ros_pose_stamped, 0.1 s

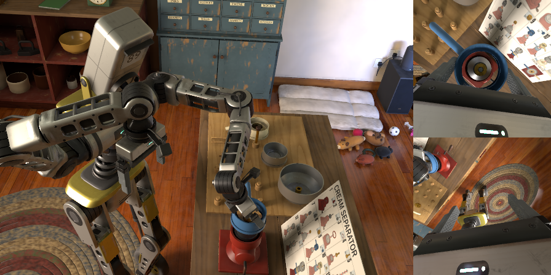R 354 -192 1330, 0 0 -100, 0 -100 0, 110. L 510 103 1009, 21 43 -88, 90 -44 0, 105. Base. Camera 840 -676 2036, -41 63 -66, 82 57 4
right_pose: {position: {x: 0.3543, y: -0.1923, z: 1.3299}, orientation: {x: -1.000, y: 0.000, z: 0.000, w: 0.000}}
right_gripper: {position: 0.1100}
left_pose: {position: {x: 0.5101, y: 0.1035, z: 1.0086}, orientation: {x: -0.823, y: -0.511, z: -0.211, w: 0.131}}
left_gripper: {position: 0.1054}
base: {forward: 0.0000, left: 0.0000, turn_left: 0.000}

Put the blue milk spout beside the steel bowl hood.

right_pose: {position: {x: 0.3542, y: -0.1924, z: 1.3298}, orientation: {x: -1.000, y: 0.000, z: 0.000, w: 0.000}}
left_pose: {position: {x: 0.5101, y: 0.1035, z: 0.9736}, orientation: {x: -0.823, y: -0.510, z: -0.211, w: 0.131}}
left_gripper: {position: 0.1000}
